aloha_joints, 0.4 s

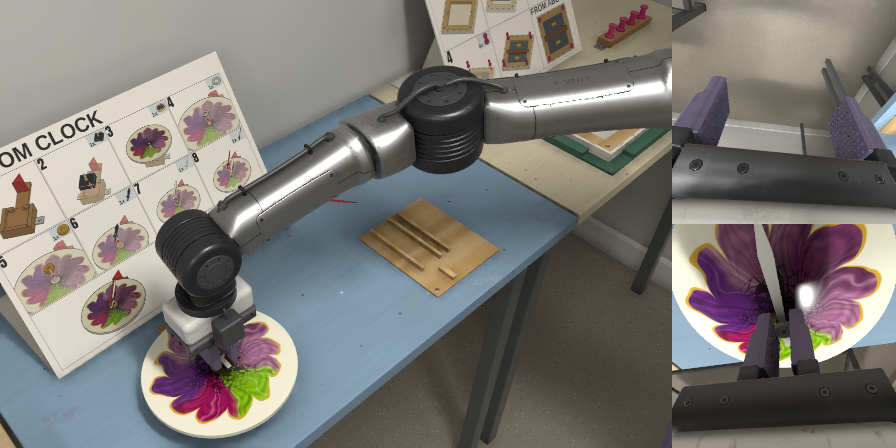R joints 78 47 -87 42 89 -80 84, 624 -552 79, -1 1 -100, -100 1 1, 14. L joints 92 12 -82 101 94 -98 89, 447 -39 263, 0 0 -100, 0 -100 0, 94. Torso joints 363. Base. Camera 880 -57 798, -50 -54 -68, -74 68 1
[1.607, 0.210, -1.429, 1.763, 1.635, -1.711, 1.560, 1.00, 1.353, 0.829, -1.523, 0.728, 1.562, -1.393, 1.473, 0.15, 0.363, 0.000, 0.000, 0.000]

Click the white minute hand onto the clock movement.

[1.608, 0.210, -1.428, 1.763, 1.635, -1.711, 1.560, 1.00, 1.350, 0.832, -1.523, 0.739, 1.559, -1.389, 1.481, 0.00, 0.363, 0.000, 0.000, 0.000]
